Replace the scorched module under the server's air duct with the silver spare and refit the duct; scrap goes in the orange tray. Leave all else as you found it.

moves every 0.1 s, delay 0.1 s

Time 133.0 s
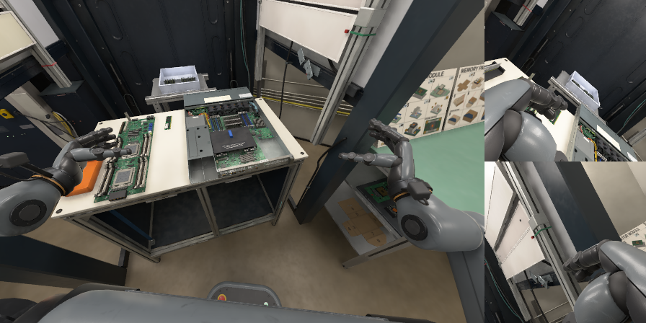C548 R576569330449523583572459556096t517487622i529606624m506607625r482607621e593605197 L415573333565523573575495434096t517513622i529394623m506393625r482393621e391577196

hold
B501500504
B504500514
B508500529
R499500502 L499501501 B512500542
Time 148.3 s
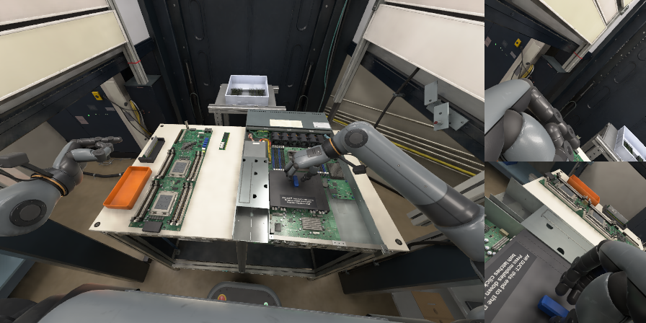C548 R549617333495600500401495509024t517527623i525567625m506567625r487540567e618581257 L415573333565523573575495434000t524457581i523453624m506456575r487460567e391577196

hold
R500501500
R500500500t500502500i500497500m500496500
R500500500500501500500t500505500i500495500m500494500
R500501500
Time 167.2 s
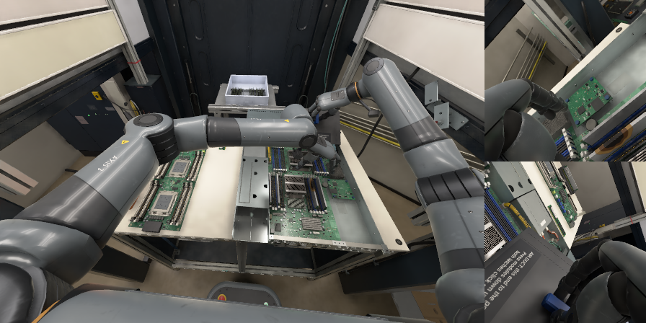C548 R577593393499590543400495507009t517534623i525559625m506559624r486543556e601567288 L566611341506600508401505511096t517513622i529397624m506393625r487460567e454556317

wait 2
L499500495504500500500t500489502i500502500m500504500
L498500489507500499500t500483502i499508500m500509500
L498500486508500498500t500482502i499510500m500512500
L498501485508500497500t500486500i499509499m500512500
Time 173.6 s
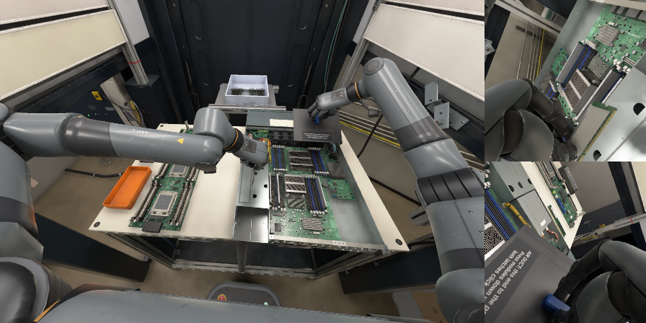C548 R577593393499590543400495507009t516533623i525559624m506559624r486543556e602567288 L504602338503592538401498513000t516459623i524445625m506447624r487458557e396538296

Rt502514495m500493497 L447501506499500504500
L447501505499499503500
L446501504500499503500
L446500503500500504500
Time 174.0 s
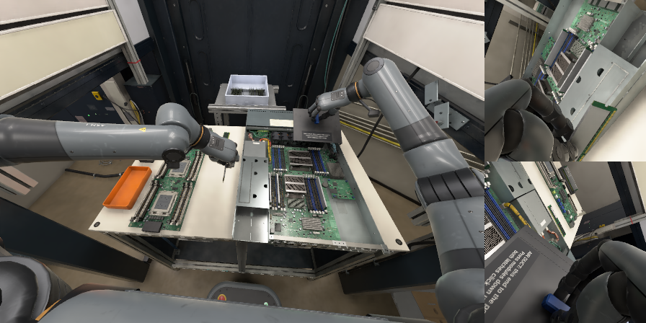C548 R577593393499590543400495507009t516534623i525559624m506559624r486543556e601567288 L481602340499592538401494512000t516459623i524445625m506447624r487458557e385533280

L447500502500500504500
L447501500500499504500
L446501499499499504500
L446500498499500504500
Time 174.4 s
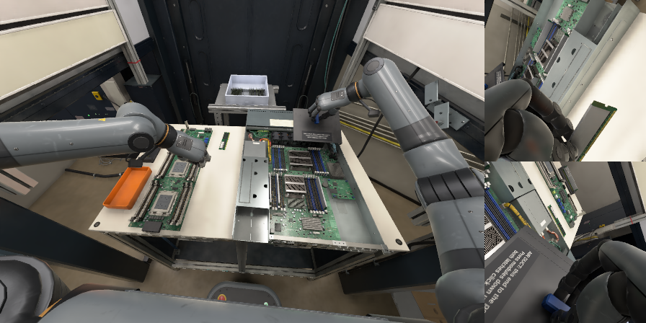C548 R577593393499590543400495507009t516533623i525559624m506559624r486543556e601567288 L457602340494592538401489511000t516459623i524445625m506447624r487458557e379529264

L446500497500500504500
L447501495500499504500t503477490i499514494r500499500
L447500494500499503500
L447500494499500503500
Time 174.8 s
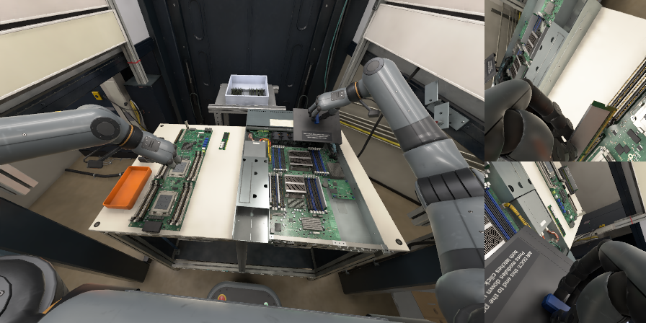C548 R577593393499590543400495507009t516533623i525559624m506559624r486543556e601567288 L434602338489592539402484511000t516459623i524445625m506447624r486457557e378525250

L447500494499500504500
L447501493500499504500e500500479
L447501493500499503500e500501480
L448500494500500503500e501499486
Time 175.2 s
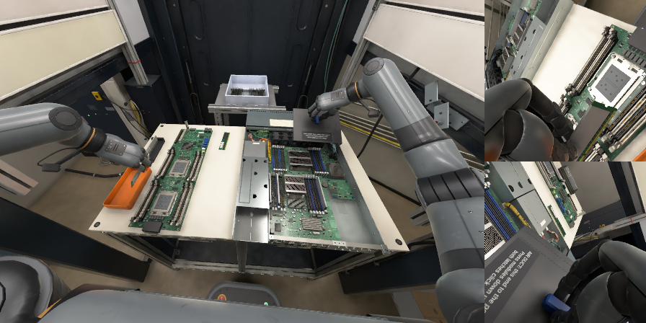C548 R577594393499590543400495507009t516533623i525559624m506559624r486543556e602567288 L410602336485591539403480510000t516459623i524445625m506447624r486457557e378525241

L450504493499500504500
L461511495500499503500
L472519497500499502500
L485521499
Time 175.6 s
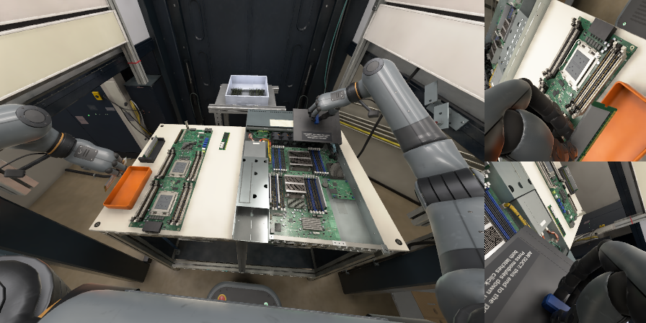C548 R577594393499590543400495507009t516533623i525559624m506559624r486543556e602567288 L392607334481590538403476510000t516459623i524445625m506447624r486457557e378524239

L495519500
L499511499
L500503499
Rt503514496i500493498
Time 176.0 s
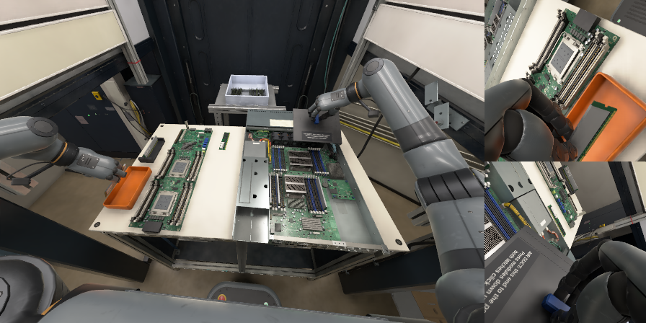C548 R577594393499590543400495507009t516533623i525559624m506559624r486543556e602567288 L391613333481590538404476510000t516459623i524445625m506447624r486457557e378525241

hold
L500501500
R500500500 L501508501501501498500
L502516502503503496500
